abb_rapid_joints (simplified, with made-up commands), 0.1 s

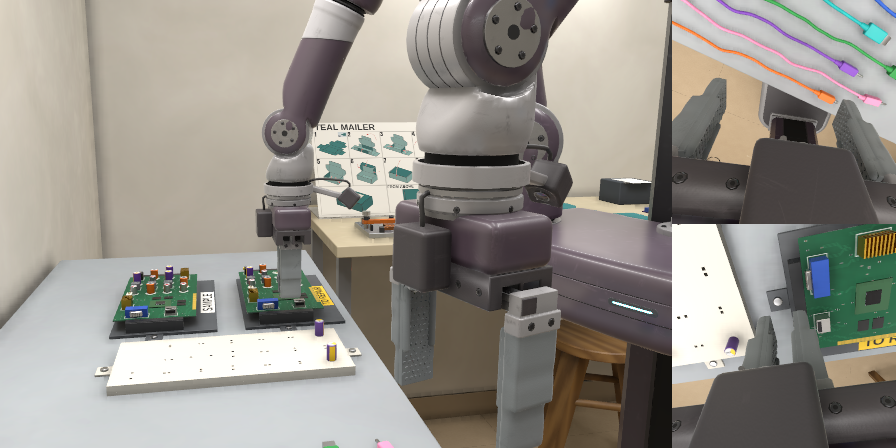R joints 34 11 35 110 -2 24 -16, 317 -364 53, 0 -1 -100, -29 -96 1, 17. L joints -6 14 22 101 0 43 6, 430 149 132, 0 0 -100, 0 -100 0, 94. Torso joints 656. Base. Camera 688 447 319, -47 -86 -19, -88 48 0
T_ROB_R: MoveAbsJ [33.9,10.5,35.0,110.4,-1.6,23.7,-15.5], v10, fine, tool0;
T_ROB_R: g_MoveTo 17.0;
T_ROB_L: MoveAbsJ [-6.2,14.2,21.7,100.8,-0.2,43.3,6.3], v10, fine, tool0;
T_ROB_L: g_MoveTo 94.0;
Set_torso [656.1];
Set_base [0.0,0.0,0.0];

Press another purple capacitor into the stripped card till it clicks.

T_ROB_R: MoveAbsJ [22.7,6.8,36.5,115.4,-0.1,21.2,-5.8], v500, fine, tool0;
T_ROB_L: MoveAbsJ [-6.1,14.2,21.7,100.9,-0.1,43.3,6.2], v10, fine, tool0;
Set_base [0.1,-0.1,0.0];
